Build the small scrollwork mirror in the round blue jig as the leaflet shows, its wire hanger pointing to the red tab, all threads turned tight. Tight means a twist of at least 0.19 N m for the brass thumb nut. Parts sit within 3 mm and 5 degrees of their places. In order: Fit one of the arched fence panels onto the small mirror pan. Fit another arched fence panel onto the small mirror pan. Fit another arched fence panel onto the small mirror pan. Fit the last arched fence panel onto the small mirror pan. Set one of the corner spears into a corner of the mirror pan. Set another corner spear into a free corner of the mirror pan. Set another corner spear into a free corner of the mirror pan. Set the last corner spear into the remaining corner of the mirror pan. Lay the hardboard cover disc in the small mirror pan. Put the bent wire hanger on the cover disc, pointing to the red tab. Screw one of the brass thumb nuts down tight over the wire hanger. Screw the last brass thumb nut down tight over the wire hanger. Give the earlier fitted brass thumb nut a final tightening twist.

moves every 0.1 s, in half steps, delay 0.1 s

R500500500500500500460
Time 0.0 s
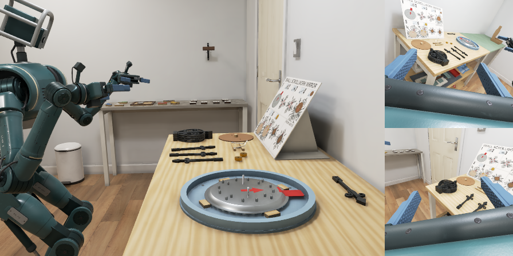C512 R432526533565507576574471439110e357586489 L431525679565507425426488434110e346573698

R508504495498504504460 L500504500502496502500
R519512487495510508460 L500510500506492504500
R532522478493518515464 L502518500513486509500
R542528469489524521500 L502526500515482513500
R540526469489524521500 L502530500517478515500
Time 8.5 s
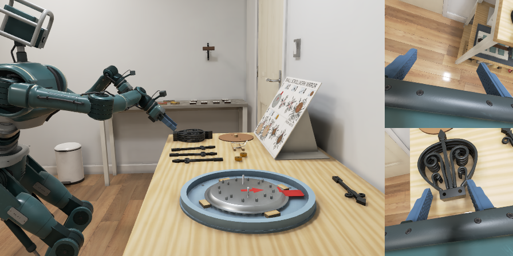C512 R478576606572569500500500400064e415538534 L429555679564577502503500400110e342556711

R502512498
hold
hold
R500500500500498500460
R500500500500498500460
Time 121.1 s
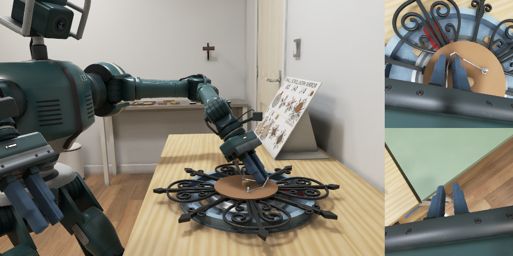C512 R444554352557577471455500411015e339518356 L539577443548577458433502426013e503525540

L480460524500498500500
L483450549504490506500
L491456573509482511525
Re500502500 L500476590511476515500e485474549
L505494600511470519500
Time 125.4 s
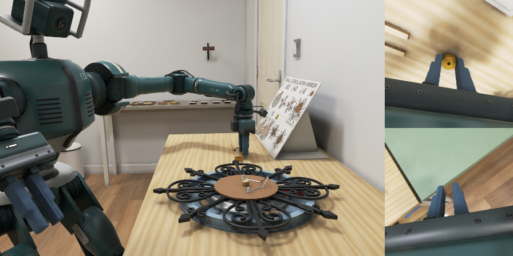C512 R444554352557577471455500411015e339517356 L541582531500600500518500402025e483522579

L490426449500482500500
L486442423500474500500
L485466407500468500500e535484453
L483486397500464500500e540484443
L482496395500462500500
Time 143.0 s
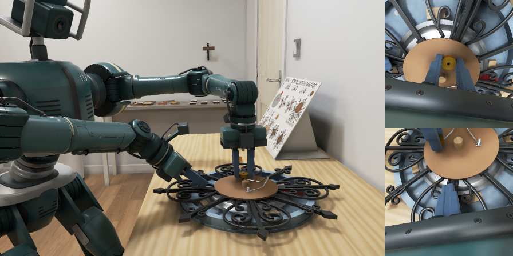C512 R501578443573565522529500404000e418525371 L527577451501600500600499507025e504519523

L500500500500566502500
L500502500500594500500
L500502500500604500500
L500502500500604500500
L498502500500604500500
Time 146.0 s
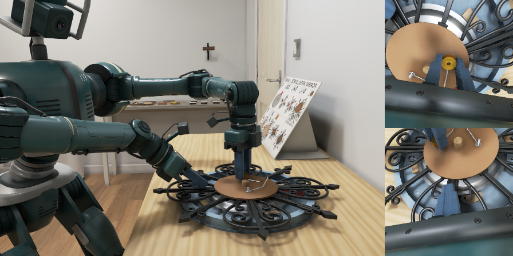C512 R501578443573565522529500404000e418525371 L527577452500600500577500564025e504521523

L502502498500538500508
L500500498500510500500
hold
L500500500500476500500
L500502500500434500500
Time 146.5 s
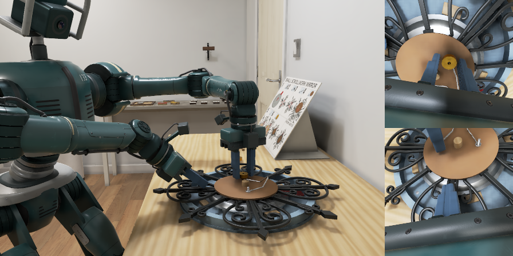C512 R501578443573565522528500404000e418525371 L527577451501600500590499543033e504520523

L500502500500404500500
L502502500500398500500
L502500500500396500500
L500500500500394500500
L500500500500396500500
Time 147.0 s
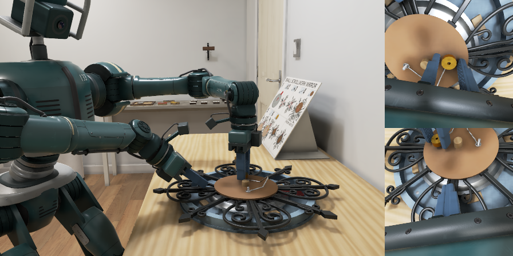C512 R501578443573565522529500404000e418525371 L527577451501600500523499597033e504521523

L500502500498396500500
L502502500498396500500
L502502500500396500500
L500500500500396500500
L500500500500394500500e500492498
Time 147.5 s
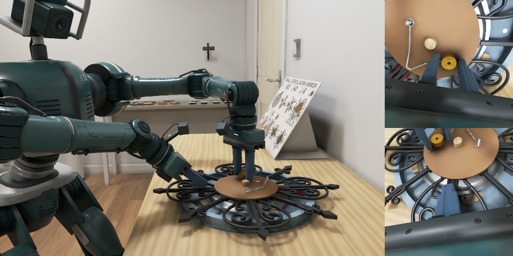C512 R501578443573565522529500404000e418525371 L527577451501600500431500573033e504521523

L500500500500396500500
L502500498500396500500
L500502500500396500500
L500502500498396500500
L500500500498394500500
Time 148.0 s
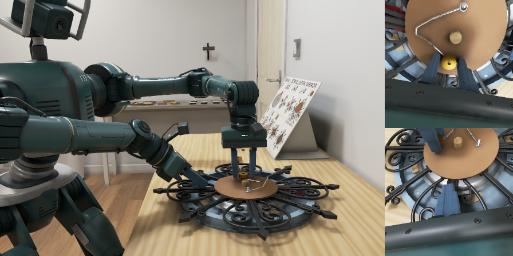C512 R501578443573565522529500404000e418525371 L527577451501600500401501483033e504520523

L500500500500394500500
L500502500500396500500
L502502500500398500500
L502500500500394500500
L500500500500396500500
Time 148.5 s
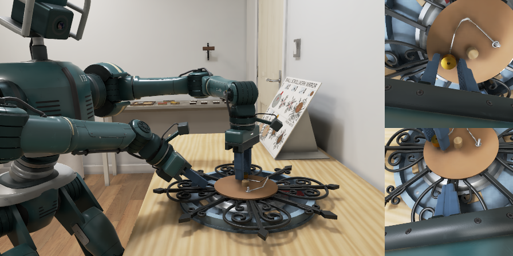C512 R501578443573565522529500404000e418525371 L527577451501600500460500408033e504520523

L500500500500396500500e500496500
L502502500500394500500
L502502498500396500500
L500502500498394500500
L500500500498396500500
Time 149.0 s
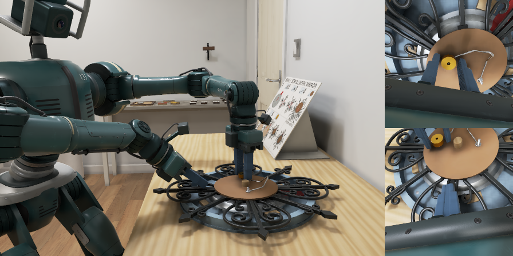C512 R501578443573565522529500404000e418525371 L527577451501600500555500416033e504520523

L500500500500396500500e500492498
L500500500500396500500
L502500500500394500500
L502502500500418502500
L500502498500462502500
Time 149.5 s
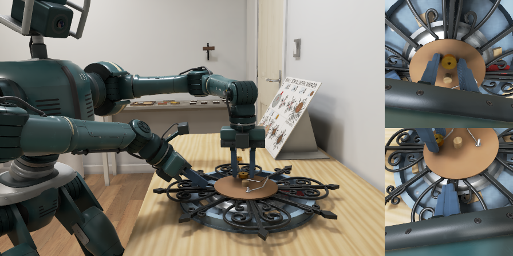C512 R501578443573565522528500404000e418525372 L527577451501600500600499498033e504519523

L500502500500492500500
hold
hold
L500500500
L500500500500500500467
hold
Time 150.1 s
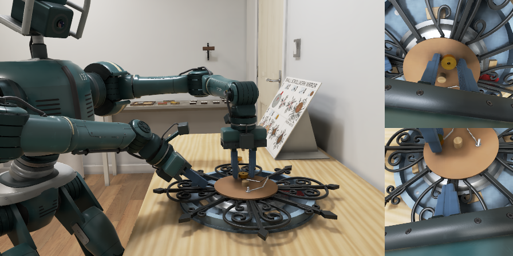C512 R501578443573565522528500404000e418525371 L527577451501600500600499507033e504519523

hold
hold
L500500500500508500500
L500500500500544500500
L500500500500582500500
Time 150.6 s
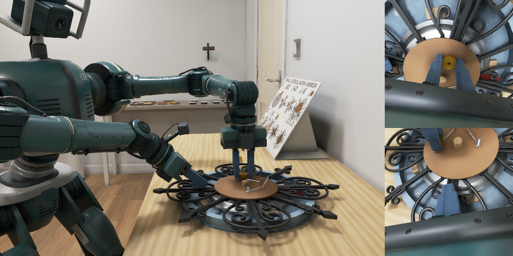C512 R501578443573565522529500404000e418525371 L527577451501600500600499500024e504519523

L500500500500602500500
L500500500500604500500
L500500500502604500500
L500500500502604500500
L502500500500604500500
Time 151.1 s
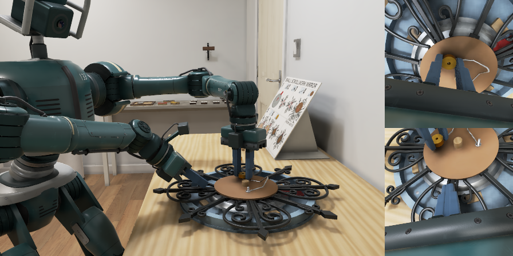C512 R501578443573565522528500404000e418525371 L527577451501600500559500419024e504520523

L502500500500604500500
L502500500500604500500
L502500500500606500500e500494498
L502500500500604500500
L502500498500602500500
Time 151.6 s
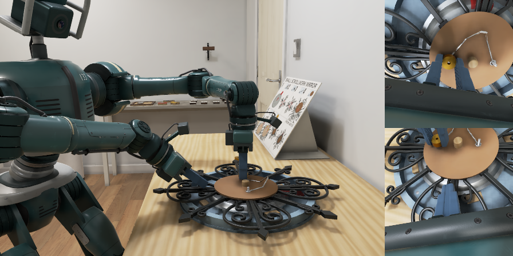C512 R501578443573565522529500404000e418525371 L527577451500600500465500406023e504520523

L502500498500606500500
L502500498500606500500
L502500498500604500500
L502500498500602500500
L502500498500606500500
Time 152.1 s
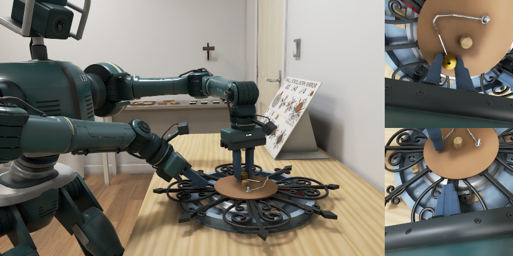C512 R501578443573565522529500404000e418525371 L527577452500600500403500478023e504521523

L500500498500606500500
L500500498500604500500
L500500498500604500500e500494498
L500500498500604500500
L500500498500606500500
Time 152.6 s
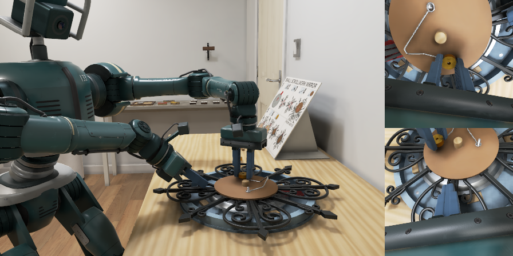C512 R501578443573565522528500404000e418525371 L527577451500600500428500569023e504520523

L500500498500606500500
L500500498500606500500
L500500498500604500500
L500500500500606500500
L500500500500604500500
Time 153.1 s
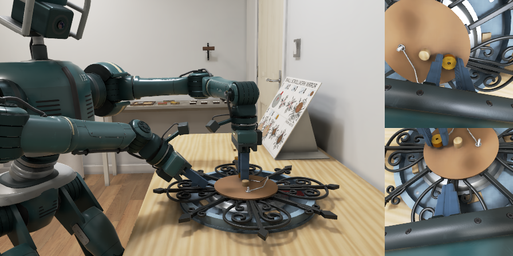C512 R501578443573565522529500404000e418525371 L527577451500600500519500598023e504521523

L500500500500604500500
L500500500500604500500
L500500500500598500510
L500500500500562500509
hold
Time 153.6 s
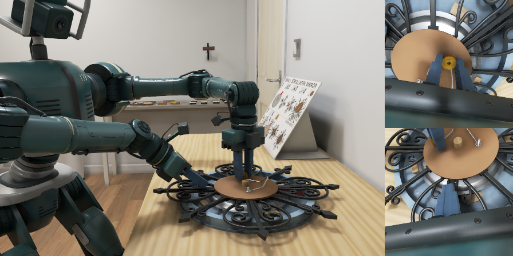C512 R501578443573565522528500404000e418525371 L527577451500600500590500544032e504522523

hold
L502502500500492500500e500494498
L500502500500456500500e500492500
L500500500500418500500
L502500500500398500500
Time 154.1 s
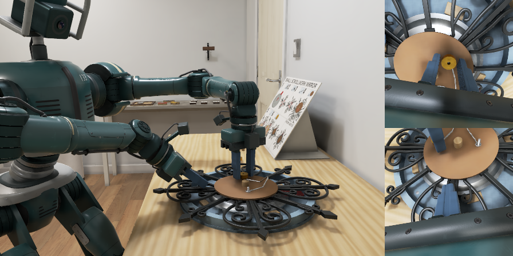C512 R501578443573565522528500404000e418525371 L527577451500600500580500560032e504521523

L502500500500396500500
L500502500500394500500
L500502500500394500500
L502500500500396500500
L502500500500398500500
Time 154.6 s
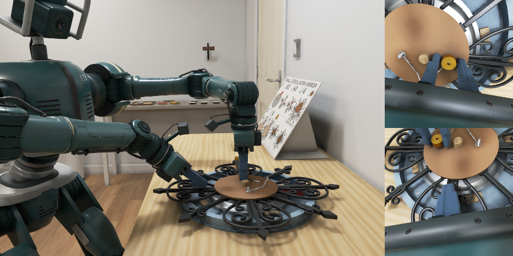C512 R501578443573565522528500404000e418525371 L527577451500600500494500600032e504521523

L500502498500394500500
L500502498500394500500
L500500500500396500500e500496500
L500500500500396500500
L500500500498394500500
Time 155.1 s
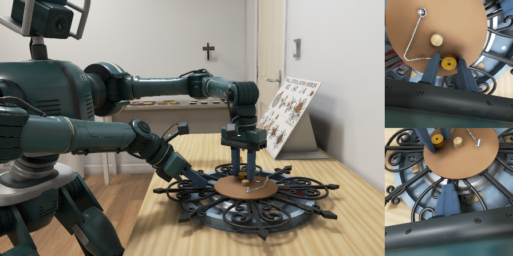C512 R501578443573565522528500404000e418525371 L527577451500600501413500549032e504520523

L502502500500396500500
L502502500500396500500
L500502500500396500500
Re502504502 L500500500500394500500e500492502
L500500500500396500500
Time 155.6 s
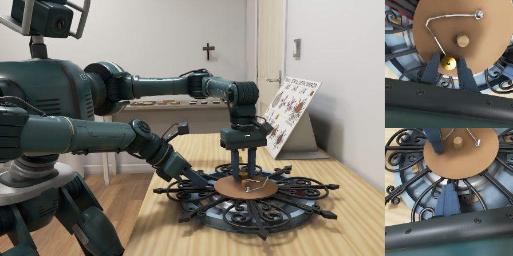C512 R501578443573565522529500404000e418525371 L527577451500600500411500455032e504520523

L502500500500396500500
L500500500500396500500
L500502500500396500500
L500502500500396500500
L502500500500396500500
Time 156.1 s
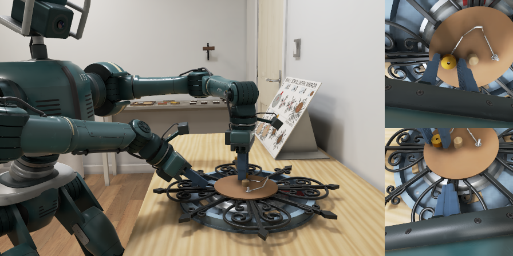C512 R501578443573565522529500404000e418525371 L527577451501600500489500401032e504520523

L502500500500396500500
L500500500500396500500
L500500500500396500500
L500500500500394500500e500492498
L502502500500394500500
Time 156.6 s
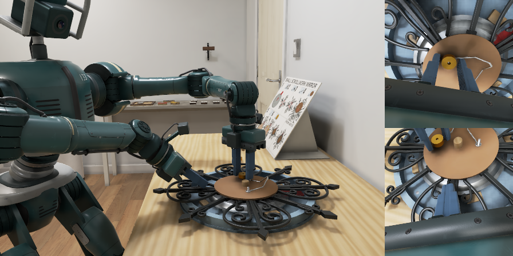C512 R501578443573565522529500404000e418525371 L527577451501600500577500436032e504519523

L500502500500396500500
L500502500500402500500
L500500500500440500500
hold
hold
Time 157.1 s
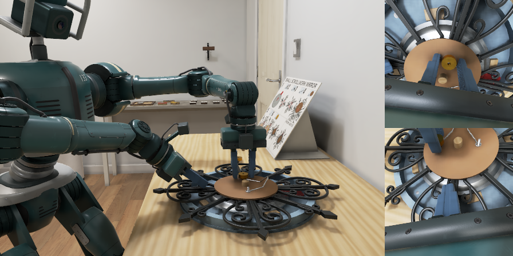C512 R501578443573565522529500404000e418525371 L527577451501600500600499507032e504519523

hold
L502502498500500500468
hold
hold
L500500500
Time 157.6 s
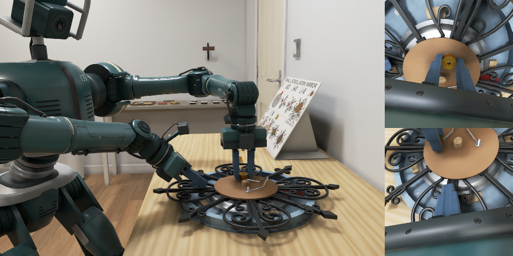C512 R501578443573565522529500404000e418525371 L527577451501600500600499507025e504519523

L500500500500524500500
L500500500500566500500
L500500500500596500500
L500500500500604500500
L500500500500604500500
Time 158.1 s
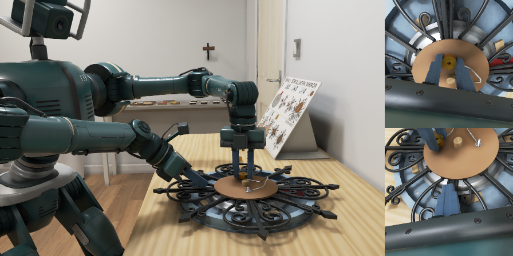C512 R501578443573565522529500404000e418525371 L527577451501600500585499448025e504520523

L500500500500606500500
L502500500502604500500
L502500500502604500500
L502500500500604500500e500494500
L500502500500604500500
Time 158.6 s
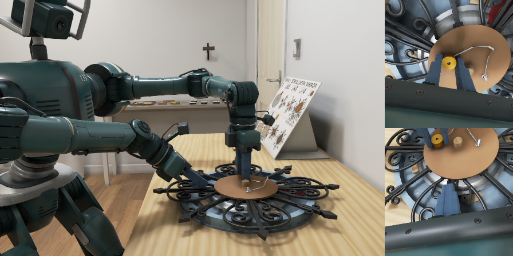C512 R501578443573565522529500404000e418525371 L527577451501600500503500400024e504520523

L500502500500604500500
L500502500500606500500
L500502500500606500500
L500502500500604500500
L500502500500608500500
